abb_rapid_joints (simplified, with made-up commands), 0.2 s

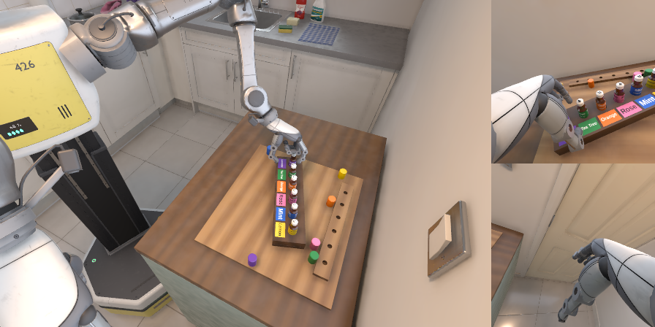R joints 81 37 -47 92 -126 97 -120, 660 -26 327, 0 0 -100, 100 0 0, 104, tips 9 -10 133, 25 112 135, 7 113 135, -11 113 131. L joints 60 105 -116 119 -14 -34 158, 486 549 88, 29 -19 -94, -72 -68 -9, 37, tips 13 -15 127, 16 -88 128, 7 -47 80, -11 -43 71. Torso joints 812. Base. Camera 843 67 699, -52 44 -73, 64 77 0
T_ROB_R: MoveAbsJ [81.1,37.4,-47.4,92.3,-126.0,97.1,-120.0], v10, fine, tool0;
T_ROB_R: g_MoveTo 103.7;
T_ROB_R: Set_thumb [8.8,-10.0,133.1];
T_ROB_R: Set_index [24.9,112.2,134.9];
T_ROB_R: Set_middle [6.5,112.7,135.3];
T_ROB_R: Set_ring [-11.4,113.1,131.3];
T_ROB_L: MoveAbsJ [59.9,104.8,-115.8,118.5,-14.3,-34.5,158.2], v10, fine, tool0;
T_ROB_L: g_MoveTo 36.6;
T_ROB_L: Set_thumb [13.4,-14.8,127.0];
T_ROB_L: Set_index [16.1,-88.0,128.5];
T_ROB_L: Set_middle [6.6,-47.1,80.0];
T_ROB_L: Set_ring [-10.8,-43.5,70.9];
Set_torso [812.4];
Set_base [0.0,0.0,0.0];

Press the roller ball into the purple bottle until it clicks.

T_ROB_R: MoveAbsJ [81.1,37.4,-47.4,92.2,-126.1,97.1,-120.0], v10, fine, tool0;
T_ROB_L: MoveAbsJ [58.6,103.4,-115.6,116.9,-16.1,-34.3,160.4], v40, fine, tool0;
T_ROB_L: g_MoveTo 37.1;
T_ROB_L: Set_thumb [13.2,-13.9,126.9];
T_ROB_L: Set_index [16.1,-87.9,128.5];
T_ROB_L: Set_middle [6.6,-47.1,79.5];
T_ROB_L: Set_ring [-10.9,-43.9,70.6];
Set_base [0.2,0.1,0.0];
